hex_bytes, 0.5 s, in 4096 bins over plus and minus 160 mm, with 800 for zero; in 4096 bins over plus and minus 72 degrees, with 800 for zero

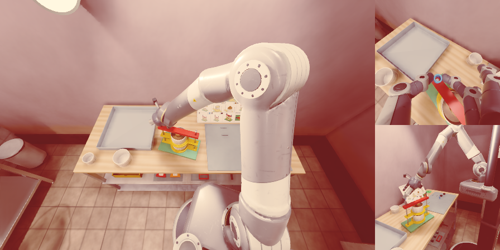R -167 670 512, -34 78 53, 84 0 54, 16, tips 0 -20 175, 30 100 174, 0 19 178, -30 100 174. Base. Head 19 55. Camera 981, 0 82 57, 100 0 0

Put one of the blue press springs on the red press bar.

7A980486B800800800FD8800800800800800800800800800800800800800800800800800
